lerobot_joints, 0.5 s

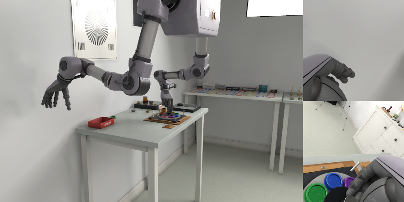R joints 4 23 80 49 -111 -133, 309 -378 63, 0 0 -100, -68 74 -1, 22, tips 15 27 125, 22 63 126, 5 64 126, -11 40 66, -27 38 60. L joints 5 9 102 8 -70 2, 511 317 190, 0 0 -100, -100 0 0, 96, tips 15 12 123, 26 -105 124, 5 -106 125, -16 -106 122, -40 -102 103. Torso joints 653. Base. Camera -474 1054 434, 53 -83 -19, -84 -54 0
{"right_j1.pos": 4.0, "right_j2.pos": 22.8, "right_j3.pos": 80.1, "right_j4.pos": 49.1, "right_j5.pos": -111.0, "right_j6.pos": -132.6, "right_grip.pos": 23, "right_thumb_x.pos": 15.1, "right_thumb_y.pos": 26.7, "right_thumb_z.pos": 125.0, "right_index_x.pos": 21.9, "right_index_y.pos": 63.3, "right_index_z.pos": 125.6, "right_middle_x.pos": 5.0, "right_middle_y.pos": 63.6, "right_middle_z.pos": 125.6, "right_ring_x.pos": -11.3, "right_ring_y.pos": 40.2, "right_ring_z.pos": 65.7, "right_little_x.pos": -27.1, "right_little_y.pos": 37.7, "right_little_z.pos": 59.5, "left_j1.pos": 5.3, "left_j2.pos": 8.8, "left_j3.pos": 102.3, "left_j4.pos": 7.9, "left_j5.pos": -70.4, "left_j6.pos": 2.0, "left_grip.pos": 100, "left_thumb_x.pos": 15.0, "left_thumb_y.pos": 12.0, "left_thumb_z.pos": 123.1, "left_index_x.pos": 25.9, "left_index_y.pos": -105.4, "left_index_z.pos": 124.4, "left_middle_x.pos": 5.0, "left_middle_y.pos": -106.2, "left_middle_z.pos": 125.3, "left_ring_x.pos": -16.1, "left_ring_y.pos": -106.3, "left_ring_z.pos": 121.7, "left_little_x.pos": -39.7, "left_little_y.pos": -102.0, "left_little_z.pos": 103.2, "t1.pos": 653.3, "forward.pos": 0.0, "left.pos": 0.0, "turn_left.pos": 0.0}

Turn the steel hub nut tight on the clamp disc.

{"right_j1.pos": -0.1, "right_j2.pos": 27.4, "right_j3.pos": 83.2, "right_j4.pos": 59.9, "right_j5.pos": -101.4, "right_j6.pos": -117.1, "right_grip.pos": 5, "right_thumb_x.pos": 16.1, "right_thumb_y.pos": 36.9, "right_thumb_z.pos": 122.8, "right_index_x.pos": 21.8, "right_index_y.pos": 60.7, "right_index_z.pos": 123.8, "right_middle_x.pos": 5.0, "right_middle_y.pos": 60.2, "right_middle_z.pos": 123.4, "right_ring_x.pos": -11.4, "right_ring_y.pos": 40.3, "right_ring_z.pos": 61.5, "right_little_x.pos": -27.1, "right_little_y.pos": 37.8, "right_little_z.pos": 56.1, "left_j1.pos": 5.2, "left_j2.pos": 8.7, "left_j3.pos": 102.4, "left_j4.pos": 7.9, "left_j5.pos": -70.4, "left_j6.pos": 2.0, "left_grip.pos": 100, "left_thumb_x.pos": 15.0, "left_thumb_y.pos": 12.0, "left_thumb_z.pos": 123.1, "left_index_x.pos": 25.9, "left_index_y.pos": -105.4, "left_index_z.pos": 124.4, "left_middle_x.pos": 5.0, "left_middle_y.pos": -106.2, "left_middle_z.pos": 125.3, "left_ring_x.pos": -16.1, "left_ring_y.pos": -106.3, "left_ring_z.pos": 121.7, "left_little_x.pos": -39.7, "left_little_y.pos": -102.0, "left_little_z.pos": 103.2, "t1.pos": 653.3, "forward.pos": 0.0, "left.pos": 0.0, "turn_left.pos": 0.0}
